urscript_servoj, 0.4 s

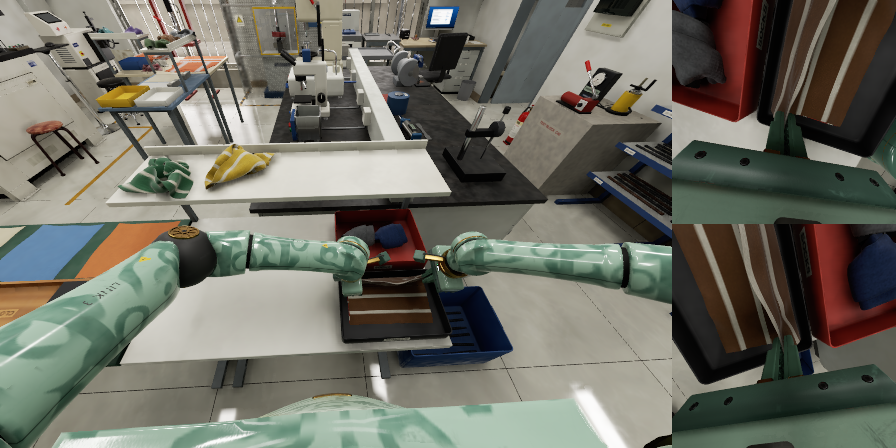R joints 68 58 -104 104 69 -55 -14, 420 -287 92, 25 11 -96, 97 -3 25, 3. L joints 68 1 -105 79 74 -76 21, 422 -67 91, 25 -10 -96, -97 -1 -25, 3. Torso joints 451. Base. Head -3 48. Camera 112 -4 687, 67 -3 -74, -5 -100 0
servoj([1.1789, 1.0209, -1.8136, 1.8232, 1.2110, -0.9549, -0.2462]) # right
rq_move(248) # right
servoj([1.1889, 0.0236, -1.8329, 1.3776, 1.2858, -1.3288, 0.3730]) # left
rq_move(248) # left
set_torso([0.451])
set_base([0.000, 0.000, 0.0000])
set_head([-0.0514, 0.8362])

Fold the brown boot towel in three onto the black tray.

servoj([0.9739, 1.0784, -1.7636, 1.9279, 0.6771, -0.8792, 0.0596]) # right
rq_move(244) # right
servoj([1.1137, 0.0171, -1.9337, 1.4888, 0.9720, -1.3975, 0.6675]) # left
rq_move(242) # left
set_base([0.000, 0.000, 0.0002])
set_head([-0.0537, 0.8376])
